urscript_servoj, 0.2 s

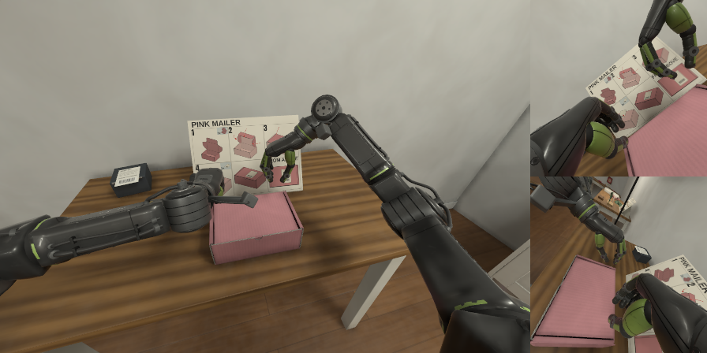R joints 73 33 -40 72 92 -93 -33, 552 -169 1000, -9 10 -99, 35 94 7, 18, tips 15 29 124, 21 62 126, 4 63 125, -12 64 122, -27 65 109. L joints 85 25 -85 113 24 -82 81, 546 -2 976, 45 -8 -89, -88 14 -46, 14, tips 15 -32 125, 21 -62 126, 4 -61 126, -13 -61 121, -28 -64 109. Torso joints 348. Base. Camera 109 -23 1333, 79 -20 -58, -25 -97 0
servoj([1.2758, 0.5749, -0.7035, 1.2635, 1.6135, -1.6316, -0.5743]) # right
rq_move(206) # right
set_thumb([0.015, 0.029, 0.124]) # right
set_index([0.021, 0.062, 0.126]) # right
set_middle([0.004, 0.063, 0.125]) # right
set_ring([-0.012, 0.064, 0.122]) # right
set_little([-0.027, 0.065, 0.109]) # right
servoj([1.4883, 0.4350, -1.4892, 1.9740, 0.4175, -1.4229, 1.4219]) # left
rq_move(218) # left
set_thumb([0.015, -0.032, 0.125]) # left
set_index([0.021, -0.062, 0.126]) # left
set_middle([0.004, -0.061, 0.126]) # left
set_ring([-0.013, -0.061, 0.121]) # left
set_little([-0.028, -0.064, 0.109]) # left
set_torso([0.348])
set_base([0.000, 0.000, 0.0000])

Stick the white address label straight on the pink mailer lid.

servoj([1.2675, 0.5827, -0.7008, 1.2763, 1.6155, -1.6301, -0.5723]) # right
rq_move(226) # right
set_thumb([0.015, 0.033, 0.124]) # right
set_index([0.021, 0.057, 0.125]) # right
set_middle([0.004, 0.058, 0.125]) # right
set_ring([-0.012, 0.059, 0.122]) # right
set_little([-0.027, 0.060, 0.109]) # right
servoj([1.4720, 0.5141, -1.4843, 1.9674, 0.3800, -1.3689, 1.4003]) # left
rq_move(176) # left
set_thumb([0.015, -0.024, 0.124]) # left
set_index([0.021, -0.070, 0.126]) # left
set_middle([0.004, -0.069, 0.126]) # left
set_ring([-0.012, -0.069, 0.121]) # left
set_little([-0.028, -0.072, 0.109]) # left
set_base([0.000, 0.000, 0.0003])
